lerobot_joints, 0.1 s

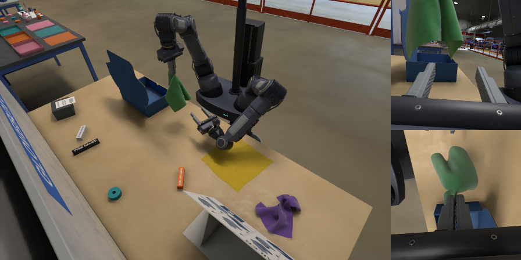R joints -38 32 -8 46 -14 112 -58, 460 -66 1143, 0 0 -100, 100 -8 0, 2. L joints 23 51 19 94 56 90 -137, 437 56 934, -26 -94 22, -96 27 0, 59. Torso joints 390. Base. Camera 1095 649 1675, -52 -49 -70, -64 77 -6
{"right_j1.pos": -38.4, "right_j2.pos": 31.6, "right_j3.pos": -8.2, "right_j4.pos": 46.4, "right_j5.pos": -14.0, "right_j6.pos": 112.1, "right_j7.pos": -58.4, "right_grip.pos": 2, "left_j1.pos": 23.4, "left_j2.pos": 50.7, "left_j3.pos": 18.8, "left_j4.pos": 94.5, "left_j5.pos": 56.3, "left_j6.pos": 89.8, "left_j7.pos": -136.7, "left_grip.pos": 53, "t1.pos": 389.6, "forward.pos": 0.0, "left.pos": 0.0, "turn_left.pos": 0.0}

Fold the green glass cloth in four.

{"right_j1.pos": -38.3, "right_j2.pos": 31.6, "right_j3.pos": -8.1, "right_j4.pos": 46.4, "right_j5.pos": -14.0, "right_j6.pos": 112.1, "right_j7.pos": -58.4, "right_grip.pos": 0, "left_j1.pos": 23.4, "left_j2.pos": 50.7, "left_j3.pos": 18.8, "left_j4.pos": 94.5, "left_j5.pos": 56.3, "left_j6.pos": 89.8, "left_j7.pos": -136.7, "left_grip.pos": 53, "t1.pos": 389.6, "forward.pos": 0.0, "left.pos": 0.1, "turn_left.pos": 0.0}
